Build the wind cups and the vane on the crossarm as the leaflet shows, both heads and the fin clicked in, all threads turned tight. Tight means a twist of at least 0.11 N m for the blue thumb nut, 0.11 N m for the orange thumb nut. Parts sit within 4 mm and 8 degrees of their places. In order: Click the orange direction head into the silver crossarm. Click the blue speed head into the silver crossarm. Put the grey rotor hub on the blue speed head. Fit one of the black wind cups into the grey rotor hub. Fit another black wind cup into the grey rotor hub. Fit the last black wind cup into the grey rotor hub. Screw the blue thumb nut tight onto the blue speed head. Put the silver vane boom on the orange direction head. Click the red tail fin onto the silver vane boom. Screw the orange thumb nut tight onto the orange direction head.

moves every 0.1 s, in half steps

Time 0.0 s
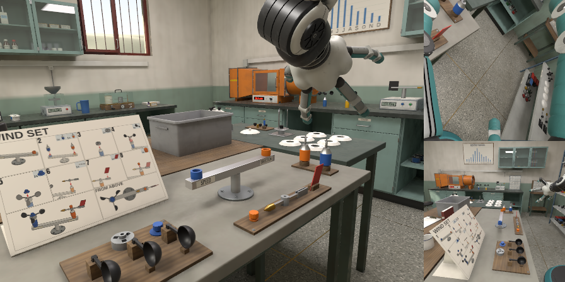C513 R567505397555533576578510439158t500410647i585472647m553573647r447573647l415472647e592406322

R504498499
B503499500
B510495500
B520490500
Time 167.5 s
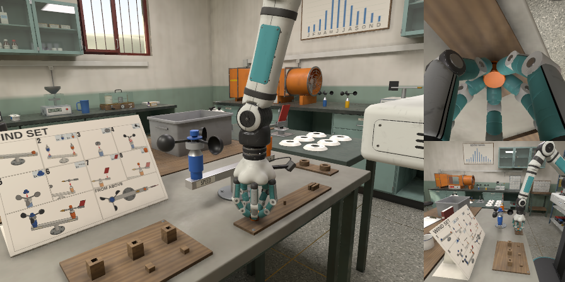C513 R531588419500600500429500429019t500482646i517495645m510514646r490514646l484494645e560429399

R503468503498498501500t500513493m488484489r512485489
R507442515498494501500
R512420532500488500500m488484488l516506490
R519410555500478500500
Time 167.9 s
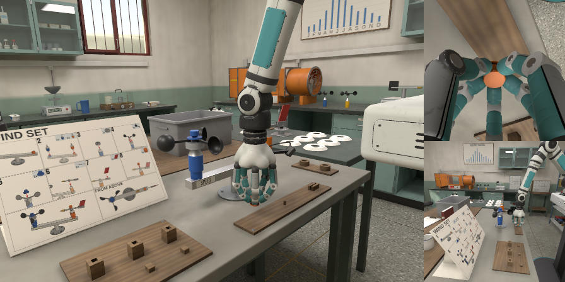C513 R532576423500600499433499426019t500482645i517495645m510514646r490514646l484494645e567421397

R525412574500470500500
R529418587500466500500
R528422594500464500500
R529426596502462499500
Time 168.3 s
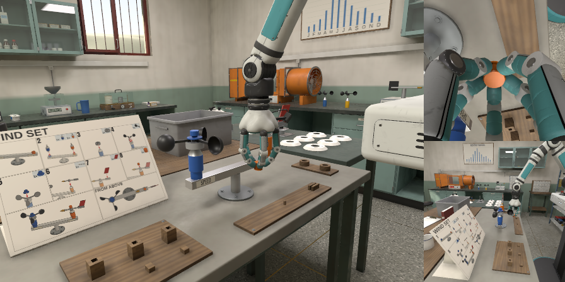C513 R537558441499600499453499412019t500482646i517495645m510514646r490514646l484494645e580414397

R532430597502462499500
R532432597500460500500
R530430600500460500500i482504490
R532430599502462499500
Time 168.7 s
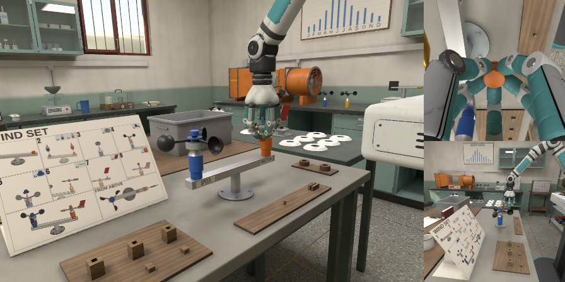C513 R544543463499600499482499402019t500482646i517495645m510514646r490514646l484494645e587412401

R532434597502462499500
R532438597502462499500
R530448593500462500500
R525470576500468500500
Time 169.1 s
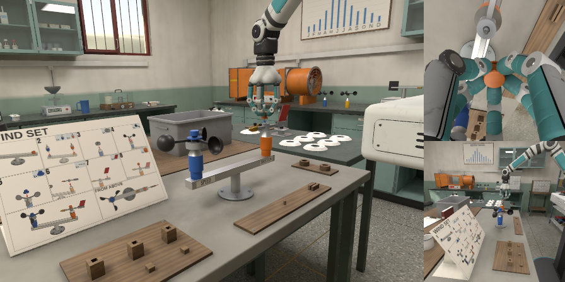C513 R549530482500600499507500400019t500482646i517494645m510514646r490514646l484494645e591415407

R519492555502478499500
R509510531502488499500
R505520511
R502514499t500514492m488484488r513486489l515506491
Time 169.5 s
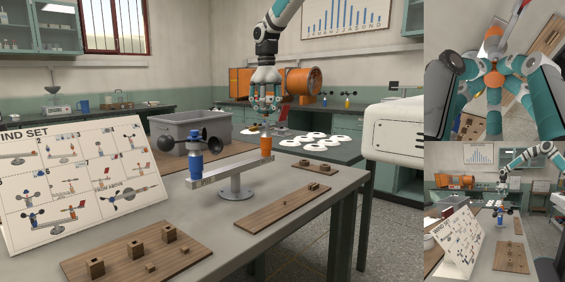C513 R552531493500600499522499402019t500482646i517494645m510514646r490514646l484494645e591419412

R501504498
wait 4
R501498498
hold
R501498498
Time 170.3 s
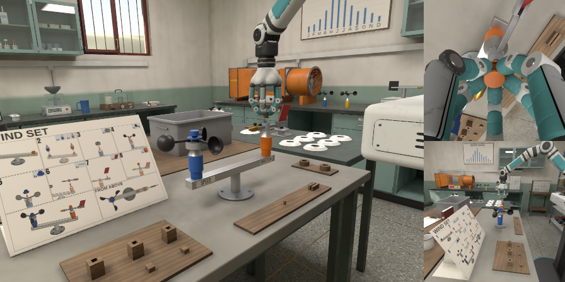C513 R552531493500600500521500402019t500482646i517494645m511513646r490514646l484495645e591419412

hold
hold
R503510497
R505518496
R505520496
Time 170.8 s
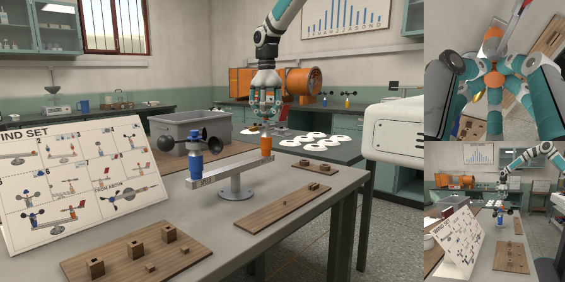C513 R552534492500600500521500402019t500482646i517494645m511513646r490514646l484495645e590419413

R504518499500506500500
R502510499500542500500i482506490m487484488r511485489l515505492
R501504498500580500500
R501504498500598500500
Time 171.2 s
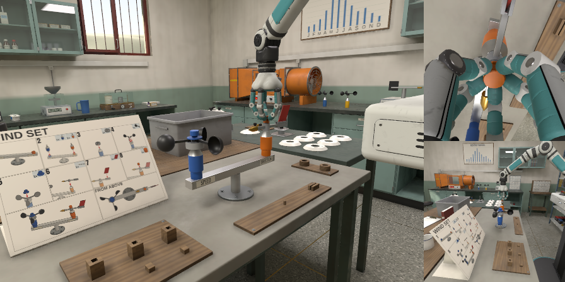C513 R553536492500600500491500400019t500482646i516494645m511513646r490514646l483495645e590420414

R500504500500602500500m486485488l516503491
R500504500500604500500
R502504499500604500500
R502504499500602500500
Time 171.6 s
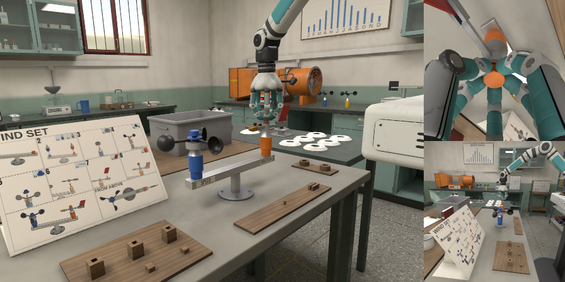C513 R552536493500600500424500435019t500482646i516494645m510513646r490514646l483495645e590420414

R502504499500602500500
R502504499500604500500
R502504499500604500500
R504504499501602502500
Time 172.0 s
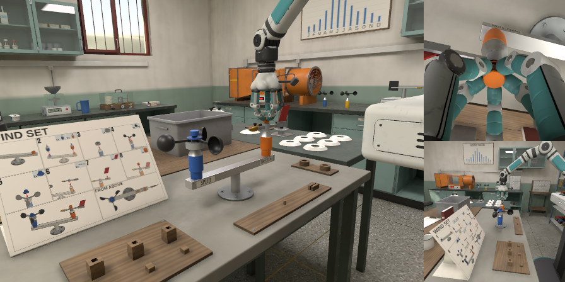C513 R552536493500600500400500508019t500482646i517494645m510513646r490514646l484494645e590420414

R504504501501602502500
R504504501500602500500
R504504499500604500500
R504504499500604500500
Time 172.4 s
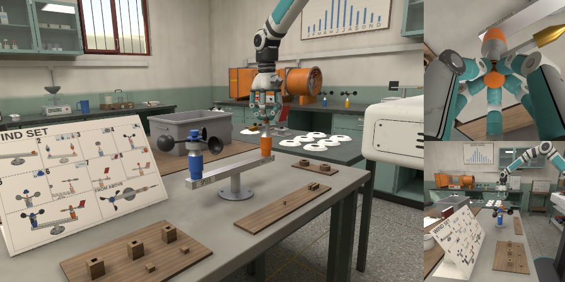C513 R553536493500600500434500575019t500482646i517494645m510513646r490514646l483494645e590420414

R504504499498602501500
R506504498498602501500
R506504498500604500500
R505504496500604500500
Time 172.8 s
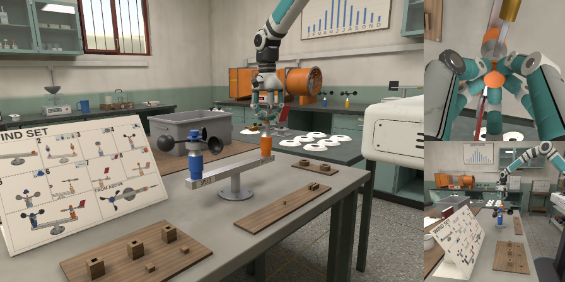C513 R553536493500600500505500600019t500482646i517494645m510513646r490514646l484494645e590420414

R503504497500602500500
R503504497500602500500
R503504497500602500500
R503504495500602500500
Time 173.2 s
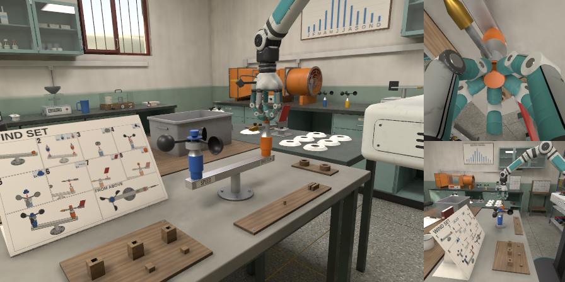C513 R553536493500600500573500568019t500482646i517494645m510514646r490514646l484494645e590420414

R503504495500604500500
R503504495500604500500
R503504497498602501500
R501504498498602501500
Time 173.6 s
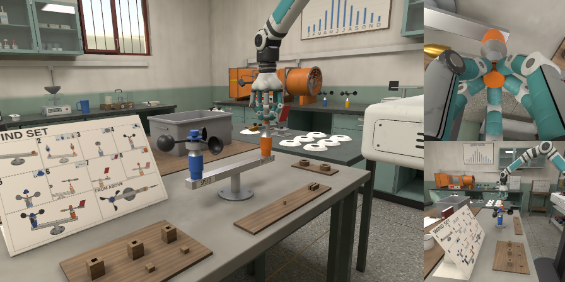C513 R553536492500600500600500506019t500482646i517494645m510514646r490514646l484494645e590420414

R501504498500604500500
R501504496500602500500
R501504496500592500500
R501504498500556500500
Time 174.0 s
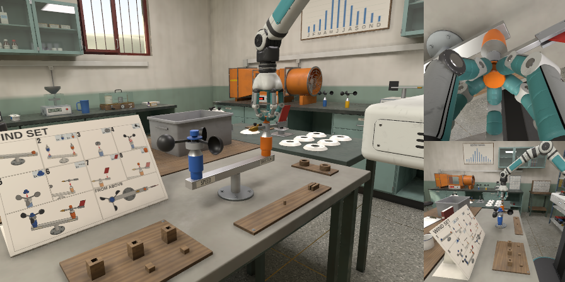C513 R553536492500600500571500430019t500482646i517494645m510514646r490514646l484494645e590420414

hold
R501504498500504500500
hold
hold
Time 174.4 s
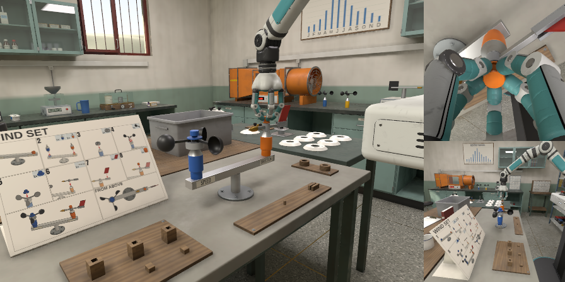C513 R553536492500600500565500424019t500482646i517494645m510514646r490514646l484494645e590420413

R501500498t500511494i488504493m490489492r508489493l511503494
R501498498t500503498i496501498m497497498r502497498l503501498
Rt500499500i501500500m500501500r500501500l499500500
R501498498500492500500
R501498498500458500500t500499500m500501500r500501500
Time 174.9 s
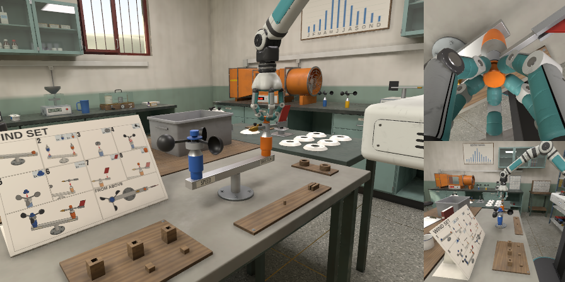C513 R553536492500600500570500429023t500480646i519494646m511515646r489515646l482494646e590420413

R502500499500420500500i500500499r500501500l499500500
R502498499500402500500t500498500i502499500m502501500r499502500l498499500
R502498499500398500500i501498500l498499500
R502498499500398500500m502501499
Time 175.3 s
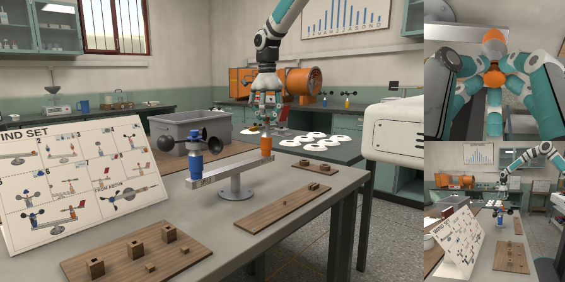C513 R553536492500600500600500494026t500478646i520493646m512516646r488517646l480493646e590420413

R502498499500398500500i501499500m502502500r498502500l499500500
R502498499500398500500t500499500i502500500l498500500
R502498499500400500500m501502501l498500501
R502498499500400500500t500498501i502500501
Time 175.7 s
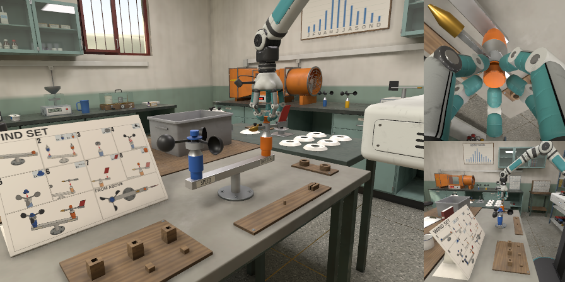C513 R553536492500600500575500566030t500477646i522493646m514518646r487519646l478493646e590420413

R502498499500398500500
R501498498500398500500r499501500l499500500
R501498498500400500500m500501500
R502498499500400500500
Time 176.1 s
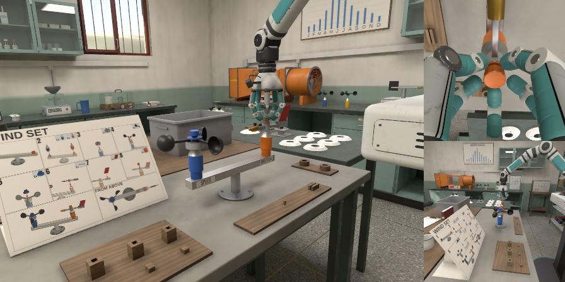C513 R553536492500600500508500600032t500476647i523493647m514519647r486519646l477493646e590420413

R502498499500398500500
R502498499500398500500
R502498499500398500500
R502498499500398500500
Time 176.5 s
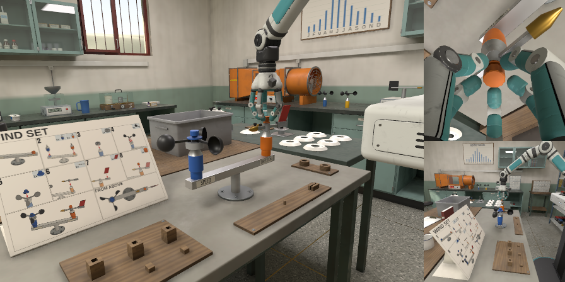C513 R553535492500600500435500576032t500476647i523493647m514519646r486520646l477493646e590420413

R502498499500400500500
R501498498500400500500
R501500498500398500500
R502500499500398500500
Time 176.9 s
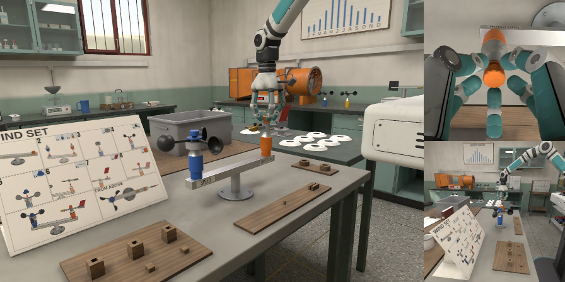C513 R553536492500600500400500510032t500476647i523493647m514519646r486520646l477493646e590420414

R502498499500398500500
R503498497500398500500
R501498498502400499500
R502498499502400499500
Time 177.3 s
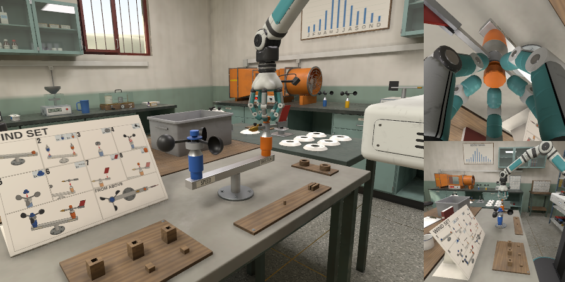C513 R553536492500600500422500437032t500476647i523493647m514519646r486520646l477493646e590420414

R502498499500398500500
R502498499500398500500
R502498499500400500500
R501498498500400500500
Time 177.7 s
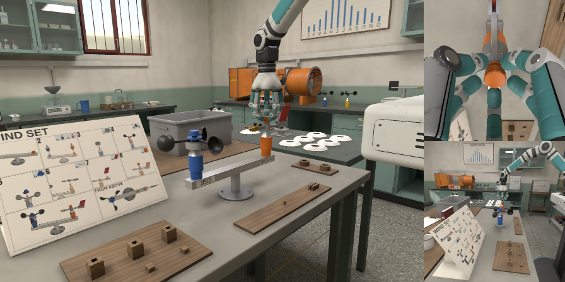C513 R553536493500600500488500401032t500476647i523493647m514519646r486520646l477493646e590420414

R501498498500408500500t500503500i498501500m499498500r501499501l502500500
R503498497500446500500t500506500i495501500m497496500r502497501l505501500
R504498499501482502500r503496500
Rt500505500i494502500m497496500r503495500l505502500
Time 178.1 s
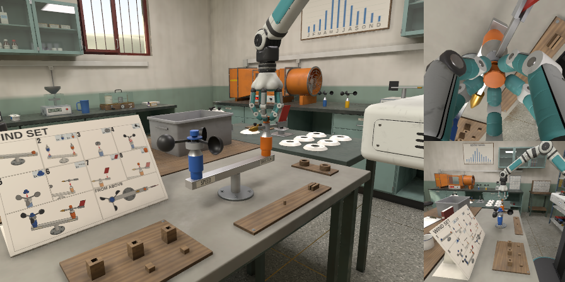C513 R553536492500600500522500403024t500481647i519494647m512516647r488517647l481494647e590420414

Rt500502499i498501499m499499499r501498499l501501499
Rt500507496i491503495m495492495r505493495l508503495
Rt500512493i484505490m490486490r510487490l516505490
Rt500515491i481506488m488483488r512484488l519506488
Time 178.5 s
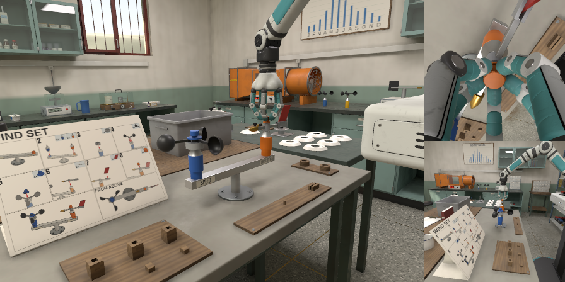C513 R553536492500600500522500402020t500482646i516495646m511515646r489515646l483494645e590420414

R501496498500510500500
R501496498500548500500m489485489
R499498498500584500500i483506489
R499498498500598500500m488486489
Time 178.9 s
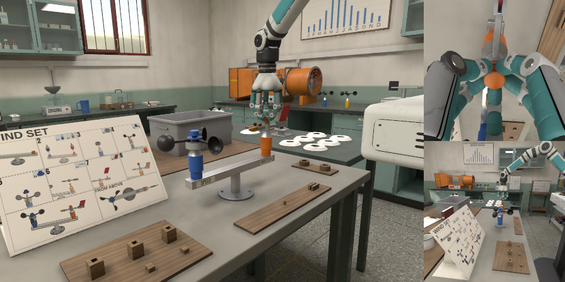C513 R553536492500600500479500402019t500483646i516494645m511514645r490515645l483495645e590420414

R501498498500600500500
R501498498500602500500l518504490
R502498499500602500500
R500498500500602500500
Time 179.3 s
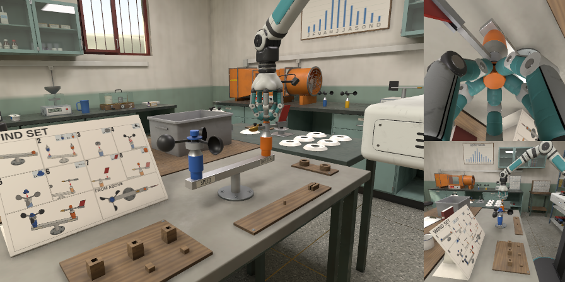C513 R553536492500600500416500445019t500483646i516495645m511514645r489515645l483495645e590420414

R499500498500602500500
R501500498500602500500
R501500498501602502500
R501500498501600502500
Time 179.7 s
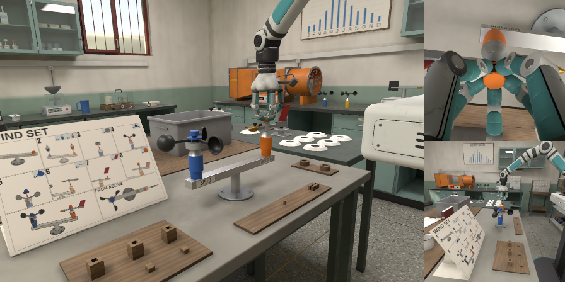C513 R553536492500600501402500519019t500483646i516495645m511514645r489515645l483495645e590420413

R502500499498600501500
R502502499498602501500m487486489l518503489
R501502498500602500500
R501502498500602500500
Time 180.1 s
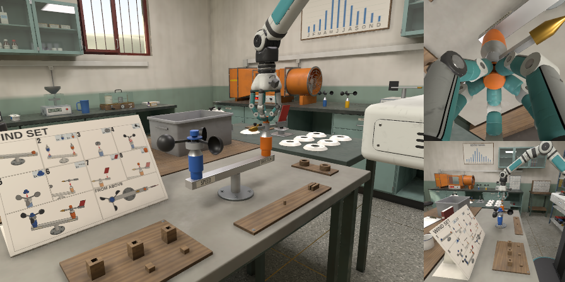C513 R553536492500600500443500582019t500483646i516495645m510514645r489514645l483494645e590420414

R501502498500602500500
R504502499500602500500
R503502497501602502500
R503502497501600502500
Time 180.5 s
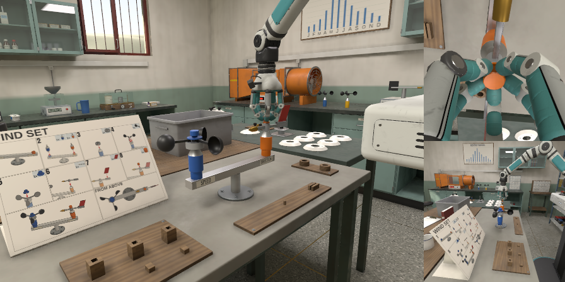C513 R552536492500600500518500598019t500483646i516495645m510514645r489514645l483494645e590420414

R503502497498600501500
R502502499498602501500
R502502499500602500500
R503502497500602500500
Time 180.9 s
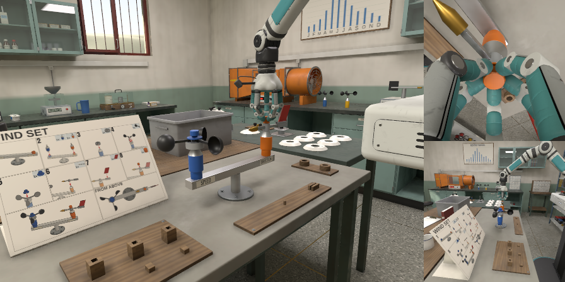C513 R553536492500600500575500566019t500483646i516495645m510514645r489514645l483494645e590420414

R503500497500602500500
R501500498500602500500
R501502498500600500500
R501500498500600500500
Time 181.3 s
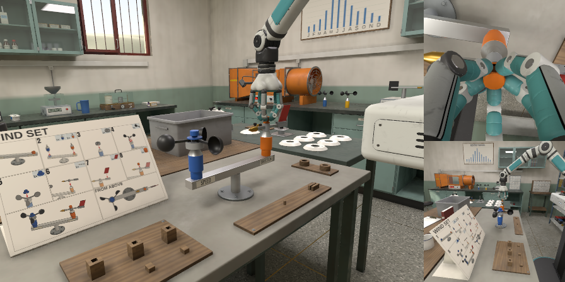C513 R553536492500600500599500485019t500483646i516495645m510514645r489514645l483494645e590420414

R501500498501602502500i484506490m487487489l518503490
R501500498501602502500
R501500498500588500500
R501500498500550500500
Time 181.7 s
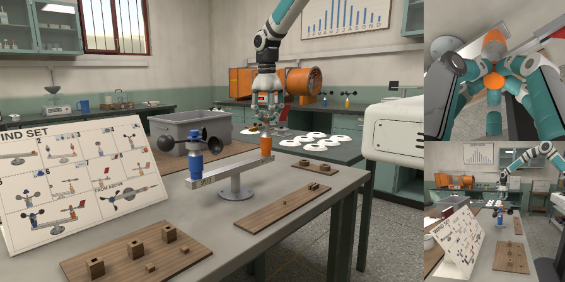C513 R553536492500600500567500426019t500483646i516495645m510514645r489514645l483494645e590420414

R501500498500516500500
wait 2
R501498498t500509495i490504494m491491493r508490493l512502493
R501496498t500502499i497501499m498498499r502498499l503501499
Rt500499500i501500500m500501500r500501500l499500500
R501496498500492500500
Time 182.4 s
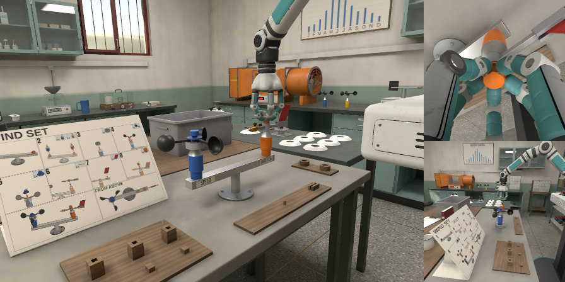C513 R553536492500600500565500424022t500482646i517494646m511515646r488515646l482494646e590420414

R501498498500456500500t500500499m500500499r500500499
R501498498500418500500t500500499i500500499m500501499r499501499l499500499
R502498499500402500500t500498500i502499500m502502500r498502500l497499500
R502498499501400502500t500497500i502498499m502502500l497499500
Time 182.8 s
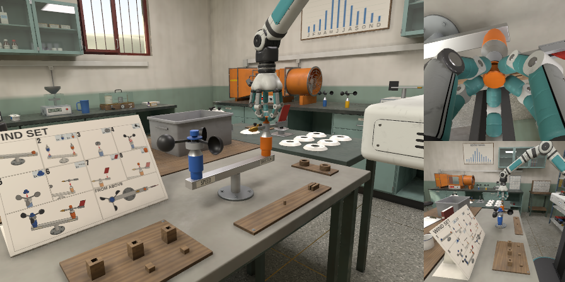C513 R553536492500600500594500466025t500480646i519495646m511517645r487516645l481493645e590420414

R502498499501400502500t500498500m501501500r500501500
R502496499500398500500t500498500i502499500m501501500r500501500
R502496499500398500500i502499501m501501501r500501501l499500501
R501498498500398500500t500498500r499502501
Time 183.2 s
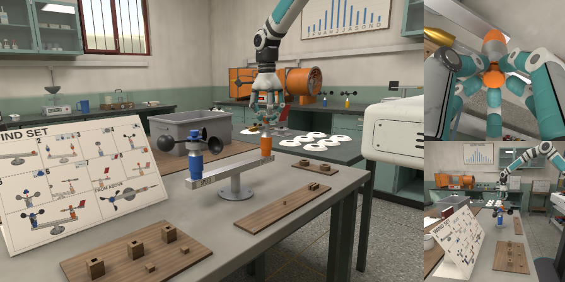C513 R553536492500600500594500533028t500478646i521493645m513518645r487518645l479493645e590420414

R504500499500400500500i502500501m501501501l499500501
R502498499500400500500t500499501
R502498499500398500500
R501498498500398500500
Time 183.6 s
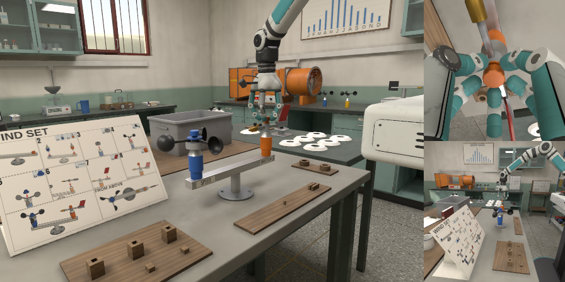C513 R553536492500600500536500593032t500476647i522493646m514519646r486519646l477493646e590420414

R501498498500398500500
R502498499500398500500
R502498499500400500500
R502498499500400500500
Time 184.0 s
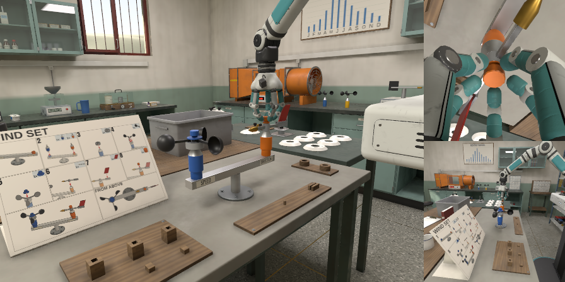C513 R553536492500600500460500592032t500476647i522493646m514519646r486519646l477493646e590420414

R501498498500398500500
R501498498500398500500
R502498499500400500500
R502498499500400500500
